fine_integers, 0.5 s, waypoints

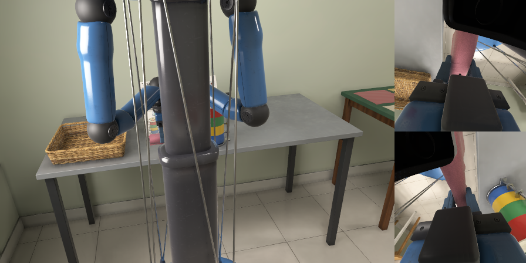R 277 -84 142, 0 0 -100, 100 -1 0, 28. L 277 45 142, 0 0 -100, -100 1 0, 42. Base. Camera -940 124 715, 89 -17 -42, -20 -98 -4
27735,-8384,14153,-22365,-22034,18,2797,27658,4480,14203,-22113,22232,-12,4177,0,0,0

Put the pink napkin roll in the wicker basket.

27738,-8346,14171,-22368,-22037,21,2622,27658,4524,14216,-22117,22239,-8,3929,0,2325,0
